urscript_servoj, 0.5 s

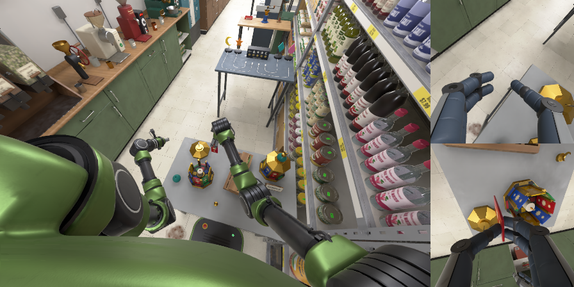R joints -37 28 75 -12 -72 -137, 561 158 255, -15 20 -97, -99 0 15, 0, tips 0 -7 143, 12 6 146, -12 6 146. L joints 45 0 97 49 -73 63, 511 512 211, 51 35 -79, 59 -81 2, 27, tips 0 23 146, 12 -22 147, -12 -21 147. Torso joints 813. Base. Camera 101 22 1006, 52 15 -84, 27 -96 0
servoj([-0.6454, 0.4901, 1.3101, -0.2065, -1.2571, -2.3974]) # right
rq_move(255) # right
set_thumb([0.000, -0.007, 0.143]) # right
set_index([0.012, 0.006, 0.146]) # right
set_middle([-0.012, 0.006, 0.146]) # right
servoj([0.7781, 0.0016, 1.6964, 0.8511, -1.2718, 1.0960]) # left
rq_move(200) # left
set_thumb([0.000, 0.023, 0.146]) # left
set_index([0.012, -0.022, 0.147]) # left
set_middle([-0.012, -0.021, 0.147]) # left
set_torso([0.813])
set_base([0.000, 0.000, 0.0000])

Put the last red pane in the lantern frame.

servoj([-0.6601, 0.5091, 1.2812, -0.1642, -1.2396, -2.4627]) # right
set_thumb([0.000, 0.028, 0.117]) # right
set_index([0.012, -0.026, 0.125]) # right
set_middle([-0.012, -0.026, 0.124]) # right
rq_move(199) # left
set_middle([-0.012, -0.022, 0.147]) # left
set_base([0.000, 0.000, -0.0001])
